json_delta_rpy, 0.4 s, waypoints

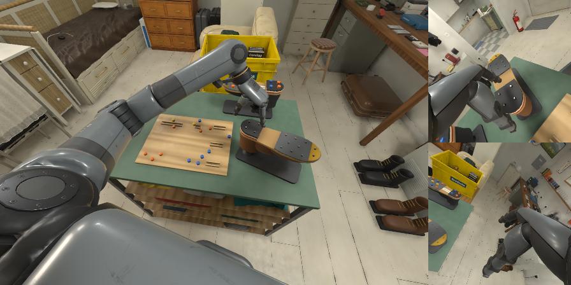R 506 -336 1281, 0 0 -100, 100 0 0, 96, tips 17 -13 122, 29 106 123, 6 107 125, -18 107 121. L 572 59 947, 1 0 -100, 9 100 0, 65, tips 17 10 123, 28 -99 126, 6 -44 75, -13 -40 67. Base. Head 21 53. Camera 120 26 1365, 57 22 -79, 36 -93 0

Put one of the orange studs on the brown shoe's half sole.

{"right": {"position": {"x": -0.4, "y": 1.2, "z": 0.5}, "rotation": {"roll": -0.1, "pitch": 0.0, "yaw": 0.0}}, "left": {"position": {"x": 12.4, "y": 98.4, "z": -19.8}, "rotation": {"roll": 0.0, "pitch": 0.3, "yaw": 23.1}, "grip": 0.42, "thumb": {"thumb_x": 0.0, "thumb_y": -18.5, "thumb_z": -6.9}, "index": {"index_x": -1.2, "index_y": 15.7, "index_z": -10.2}, "middle": {"middle_x": 0.0, "middle_y": 0.1, "middle_z": 0.2}, "ring": {"ring_x": -0.2, "ring_y": 0.1, "ring_z": -0.6}}}
